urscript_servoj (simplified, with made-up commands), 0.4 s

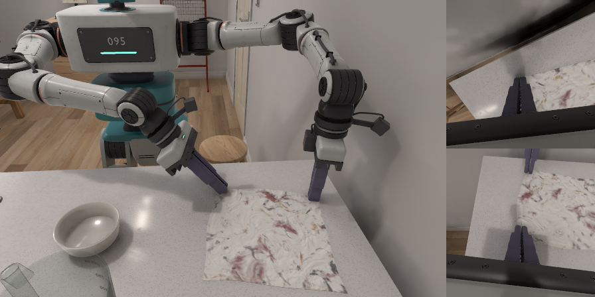R joints 87 -9 -94 62 -82 46 -14, 493 270 18, 10 64 -76, 99 -16 0, 3. L joints 110 56 -122 65 106 -81 78, 529 483 13, 1 0 -100, 96 -28 1, 3. Torso joints 342. Camera 986 234 453, -83 7 -55, 8 100 1
right: servoj([1.5210, -0.1637, -1.6437, 1.0761, -1.4261, 0.8035, -0.2409])
right: rq_move(249)
left: servoj([1.9191, 0.9787, -2.1236, 1.1338, 1.8584, -1.4132, 1.3662])
left: rq_move(249)
set_torso([0.342])

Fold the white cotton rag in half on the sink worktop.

right: servoj([1.5507, -0.1520, -1.6670, 1.1451, -1.4600, 0.7869, -0.1456])
right: rq_move(255)
left: servoj([1.9423, 1.0079, -2.1237, 1.1754, 1.8457, -1.4281, 1.3671])
left: rq_move(243)
